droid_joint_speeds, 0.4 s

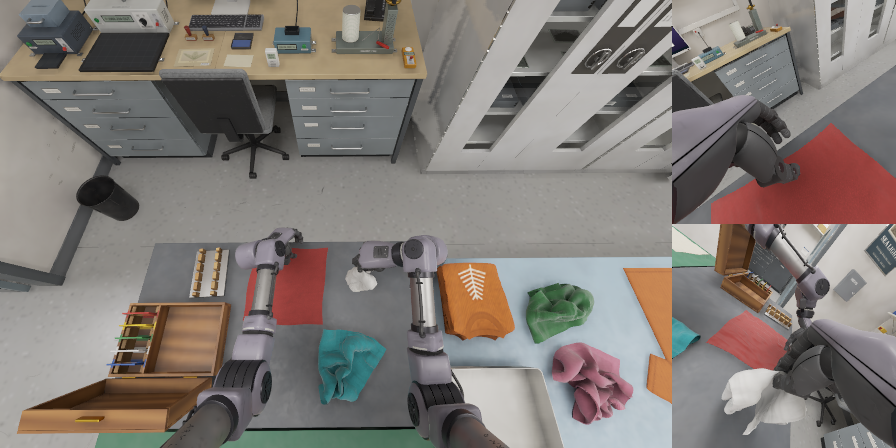R joints 4 -5 100 46 -94 -75, 418 -87 968, 3 24 -97, 12 96 24, 0, tips 14 36 125, 21 50 125, 5 50 126, -12 43 55, -28 40 51. L joints 13 -7 70 20 -51 -17, 527 128 862, -8 -28 -96, -97 25 1, 40, tips 15 -19 124, 23 -74 125, 5 -74 125, -11 -40 67, -27 -38 59. Torso joints 647. Base. Camera 220 -2 1737, 41 -1 -91, -3 -100 0

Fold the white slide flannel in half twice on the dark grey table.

[0.00, 0.00, 0.00, 0.00, 0.00, 0.00, 1.00, 0.000, 0.000, 0.000, 0.000, 0.000, 0.000, 0.000, 0.000, 0.000, 0.000, 0.000, 0.000, 0.000, 0.000, 0.000, 0.00, 0.00, 0.00, 0.00, 0.00, 0.00, 0.59, 0.000, 0.000, 0.000, 0.000, 0.000, 0.000, 0.000, 0.000, 0.000, 0.000, 0.000, 0.000, 0.000, 0.000, 0.000, 0.000, 0.000, 0.000, 0.000]
